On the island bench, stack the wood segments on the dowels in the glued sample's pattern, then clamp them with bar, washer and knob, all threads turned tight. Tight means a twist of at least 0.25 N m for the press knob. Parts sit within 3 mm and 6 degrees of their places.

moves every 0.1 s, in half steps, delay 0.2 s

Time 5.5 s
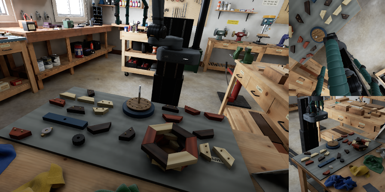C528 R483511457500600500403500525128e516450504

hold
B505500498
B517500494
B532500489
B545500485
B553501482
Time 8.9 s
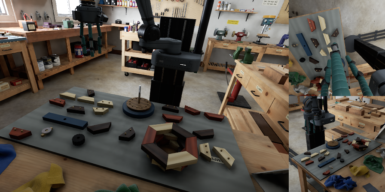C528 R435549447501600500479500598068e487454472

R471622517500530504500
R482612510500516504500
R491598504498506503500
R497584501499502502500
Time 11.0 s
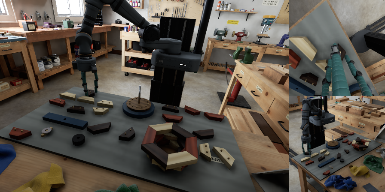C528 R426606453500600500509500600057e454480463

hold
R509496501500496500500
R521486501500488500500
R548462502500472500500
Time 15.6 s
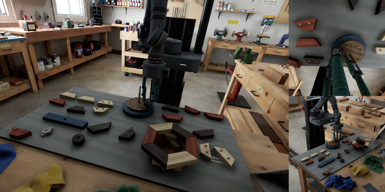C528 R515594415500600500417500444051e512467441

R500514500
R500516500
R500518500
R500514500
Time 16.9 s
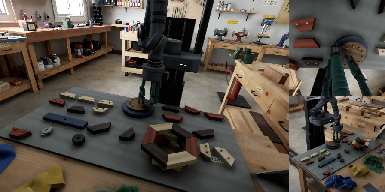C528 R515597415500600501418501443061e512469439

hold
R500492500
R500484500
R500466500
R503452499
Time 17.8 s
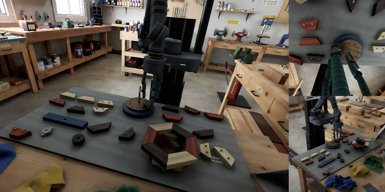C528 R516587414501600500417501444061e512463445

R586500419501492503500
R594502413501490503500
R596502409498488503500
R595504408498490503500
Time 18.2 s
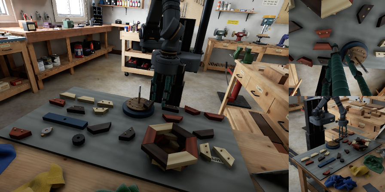C528 R529585401499600500420500439061e521464437

R594512405499490502500
R591524403499488502500
R586540400496488502500
R579550399496490502500
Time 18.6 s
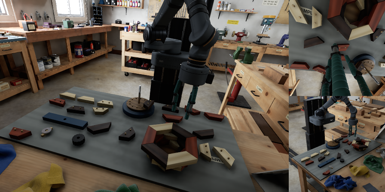C528 R550586381497600501426498433061e537472422

R560550408496492502500
R537544422497492501500
R513528449
R498514473496498500500
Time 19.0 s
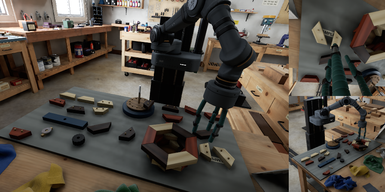C528 R567596361494600501431497428061e552488405

R493504489
hold
hold
hold
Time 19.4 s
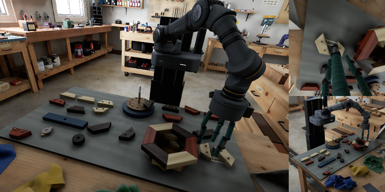C528 R569600353494600500433496426061e554495401

R498508499
R497516498
R497524498
R498528499500502500482
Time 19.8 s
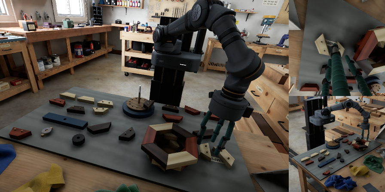C528 R569600353494600499433495426061e554495401

R498526499
R499518497500500500500
R500510500
hold
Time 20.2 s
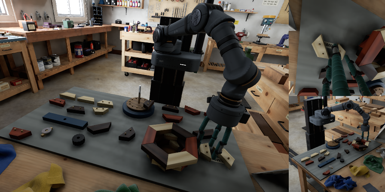C528 R568606353494600499432496427055e554498399

hold
hold
hold
R499502502
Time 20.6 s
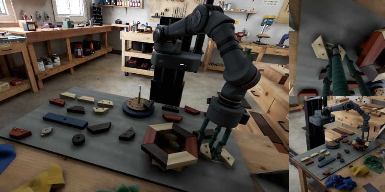C528 R568606353494600499432495427052e555499399

R499492502
R499470506
R495444516500496500500
R489430540500490500500e477444540
R482430567502486501500e471430558
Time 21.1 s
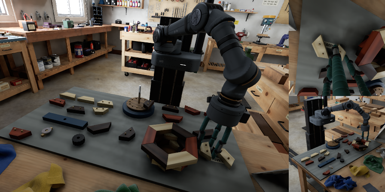C528 R568604353494600499432496427052e554496400

R473446596503480499500
R468466616503474499500
R463484628503470499500
R459494630504470500500
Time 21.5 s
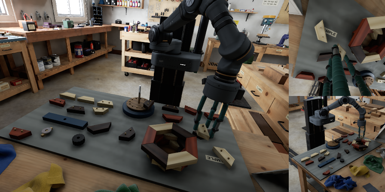C528 R564590367495600498440495420052e548481412

R456500628504472500500
R453502624503472502500
R447502623502472501500
R441502621503470499500
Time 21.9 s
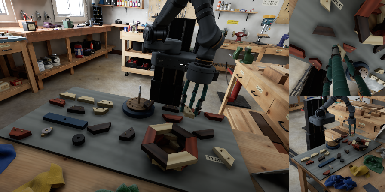C528 R556587394495600496460495409052e540469431

R432500618503470499500e454474575
R421500609503472502500e445484584
R406502587503472502500e437492574
R397504563503472499500e431498561
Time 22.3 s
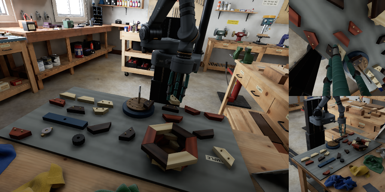C528 R543587420496600495481494402052e531461448

R403514527502476501500e441510534
R419522497501480503500e457522509
R447520486501488503500
R474514489499494502500
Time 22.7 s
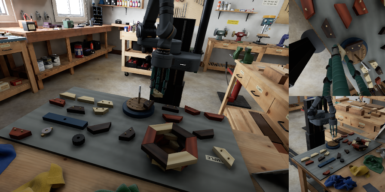C528 R522589434497600495501495400052e517461461

R491506492
hold
hold
hold
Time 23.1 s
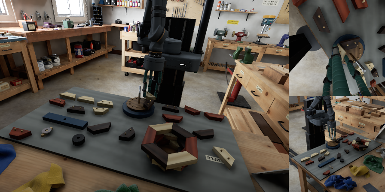C528 R514592432497600495507495400052e513464459

hold
R498502499
R496504495
R494506494
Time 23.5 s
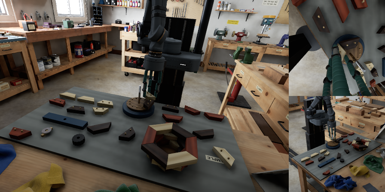C528 R514592432496600495507495400052e513464459

R494508494501500498500
R498508496
R499510497
R500512500
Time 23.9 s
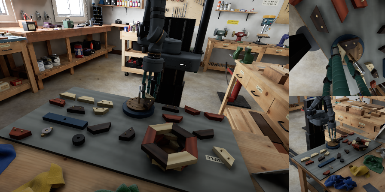C528 R513594430497600495507495400052e512465457

R500512500
R502516501
R502520501
hold
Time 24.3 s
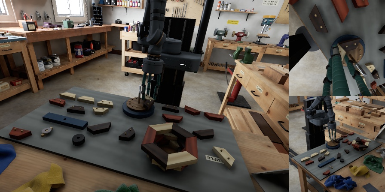C528 R513596430497600495507495400052e512466456

hold
R500508500
R500502500501500498510
R500502500501500498509
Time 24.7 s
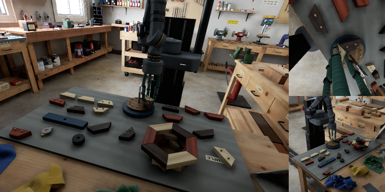C528 R513596430497600495507495400052e513467456

hold
hold
hold
hold
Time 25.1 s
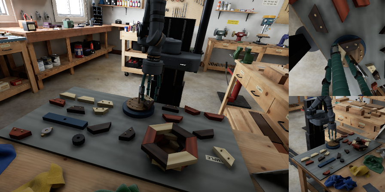C528 R513597430497600495507495400062e512467455

hold
hold
R502492501
R501482503
R494464510499500502500
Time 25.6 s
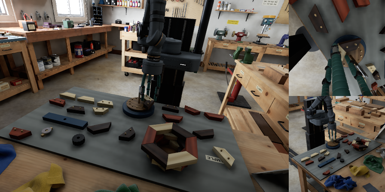C528 R513597430497600495507495400061e512467455

R480448521500502504500e490470562
R448452531499506509500e480474574
R416466533497508512500e471482562
R388482510495510516500e463496536
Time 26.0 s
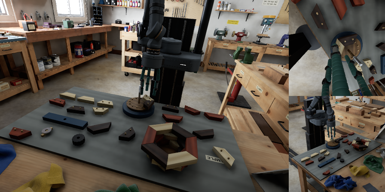C528 R510588433495600495506495400061e511462463

R370494482496510518505e459514510
R366500459497512520500
R368500444495512520500
R372500432493512522500
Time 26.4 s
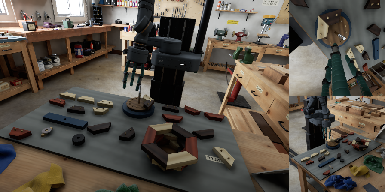C528 R485584434484598492500492400064e503461472

R375498425493512522500
R379498418492510521500
R381498414492510521500
R382498413491512522500
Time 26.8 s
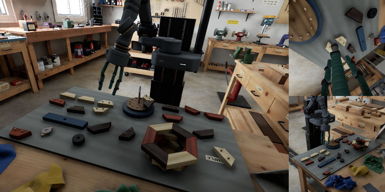C528 R458584419470595491492488401066e493467464

R384498409489512521500
R388500407489510521500e464564447
R388502404489508521500
R389512405489508521500
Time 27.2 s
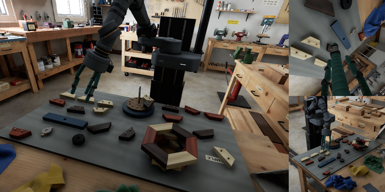C528 R433584401456589488486481403066e484477452

R391524402489510521500
R393540400489510521500
R398552403487508520500
R410554413488506519500
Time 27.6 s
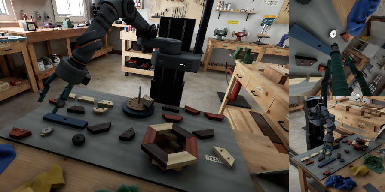C528 R409588381444582487482472406066e475493437

R427546429490504515500
R454530453493502512500
R480516476495500508500
R492506490
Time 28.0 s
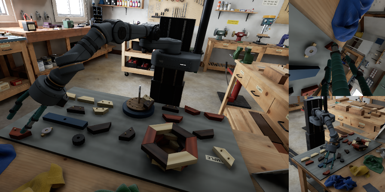C528 R391598364435575485480465409066e470517422

hold
hold
hold
hold
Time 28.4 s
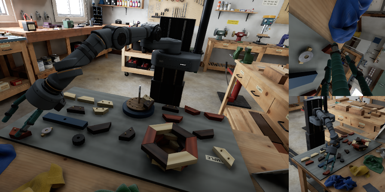C528 R390599363433573484481463409066e470522420

hold
R503496499499498497500
R506494499500496496500
R503498499
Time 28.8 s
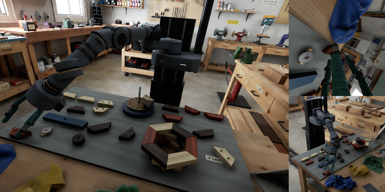C528 R390599363433573484482463409066e470523420

R500504500502498497500
hold
hold
hold
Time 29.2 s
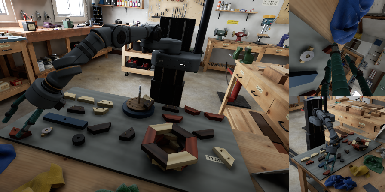C528 R390599362436575483483464408066e469521420

R499500502
hold
hold
hold
hold
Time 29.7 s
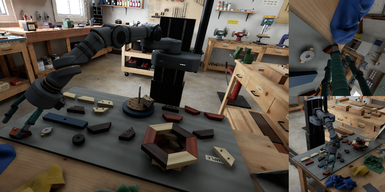C528 R390599362436575483483464408066e469521420

R494506501
R488510500
R485516498
R484518495499500502468
R486516496
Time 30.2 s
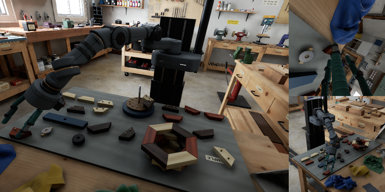C528 R389600363436575483482464408066e469523419

R489510495
R495506497
hold
R499502502
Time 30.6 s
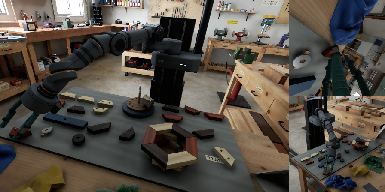C528 R386604362435574483483464408054e469529418

hold
hold
hold
R504496500499504497500
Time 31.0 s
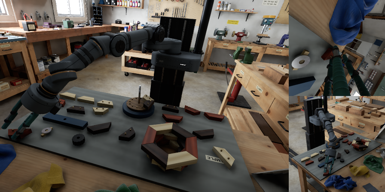C528 R386604362435574483483464409043e469529418

R512486503495508492500
R529464511488516485500
R547444522483528478500
R567436532477542469500e502404523
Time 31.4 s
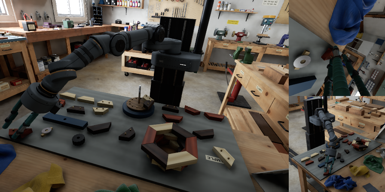C528 R387603362436575484479463410042e469527418

R580444534474550463500
R588466533476556459500
R589484534479558458500
R589496534482560461500
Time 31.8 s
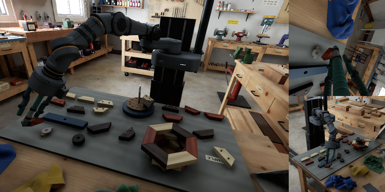C528 R400590367448584486447456427042e470507423

R587500535486562463500
R587502535488566462500
R589502534493566462500
R590502533496566465500
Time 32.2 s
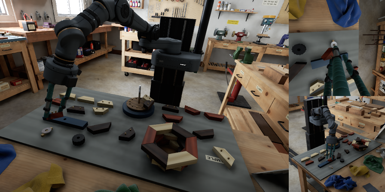C528 R419588375469595492412468466042e472496427

R589502534498566466500
R588500536502568466500
R587500535507568466500e500492512
R590500533511566467500e501496510
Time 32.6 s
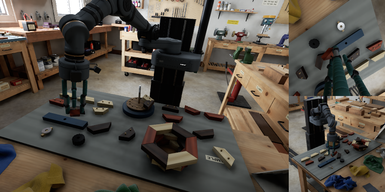C528 R438589382491600497401492515042e473490430

R590500533515566469500
R588500533518566471500
R588500533522566472500
R588498533527564472500
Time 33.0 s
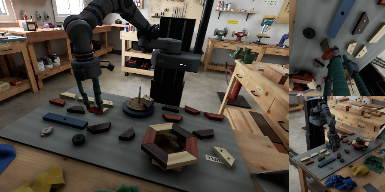C528 R457589389514599503421510561042e474488432

R588498533529562473500
R588498533532562475500
R587498535536560476500
R585498534539556475500
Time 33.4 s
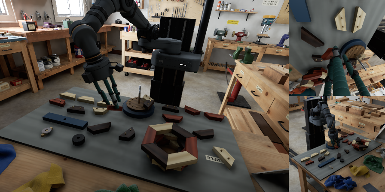C528 R476588396537593508461507592042e475487433

R580498531540552478500
R570500527537544483500
R557502521532534487500
R536506513521522489500
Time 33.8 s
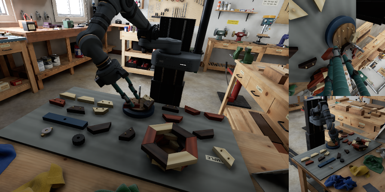C528 R495588404557581513503482598042e475487431

R516510505510510495500
R505508503
hold
hold
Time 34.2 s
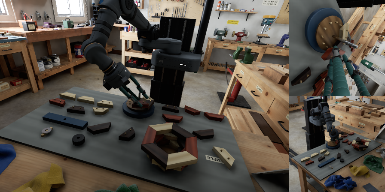C528 R503589407565574515518465592042e475490430

hold
hold
R499502502500502500500
R499502506500506500500
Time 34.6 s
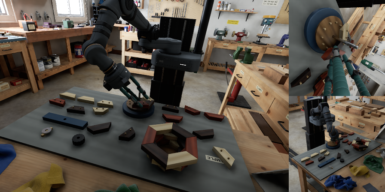C528 R503590407565574516518465592042e475490429

R497504508498508499500
R499506506497506501500
R500510504499504502500
R501510503
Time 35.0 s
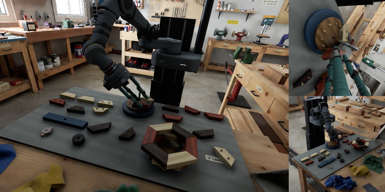C528 R503590408566574512522465591042e474489431

R500512500e497514501
R500514500
R499516502
R499518502
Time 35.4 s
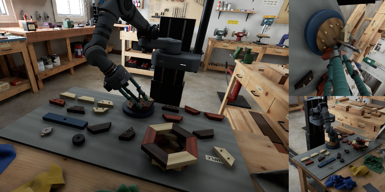C528 R503593408566575512523465591042e474490432

R499516502
hold
hold
R499506502
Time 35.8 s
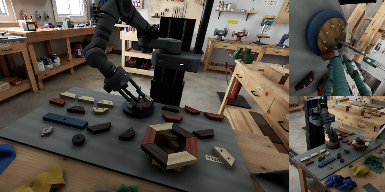C528 R503594408566574511524466591042e473492431

R500504500502498501510
R500502500
hold
R500498500500500500500
hold
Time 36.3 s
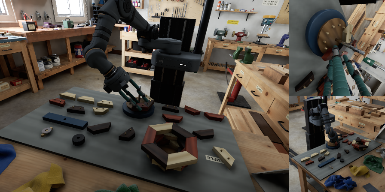C528 R503594408566574512523465591049e473492431

hold
hold
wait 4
R491492499502502501500
R479484496502504504500
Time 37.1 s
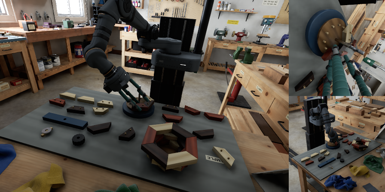C528 R503594408566574512523465591052e473492431

R462478488504508512500
R453476480507514519515
R459484467511520524500
R472496454513524529500
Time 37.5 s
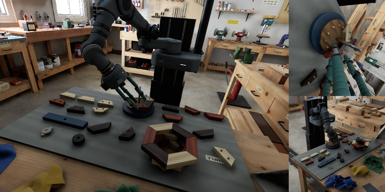C528 R498591407563577511528465589052e473490433

R483502444510526532500
R489502442510528532500
R494502442508530533500
R496502441506532532500
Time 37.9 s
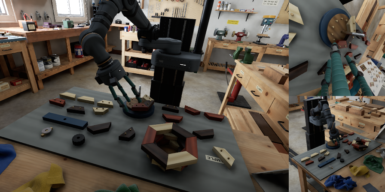C528 R491589398548587508550465580067e478485431

R499504441504532531500
R499510441503532533500
R501524442502532532500
R502536444500532531500e544518466
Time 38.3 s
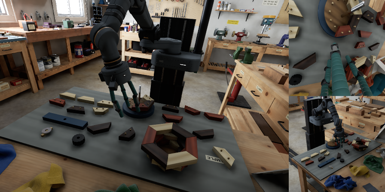C528 R490590385527596505574476563067e488481425

R500542451499528525500
R500538462497522520500
R500528477497514512500
R502514489497506508500
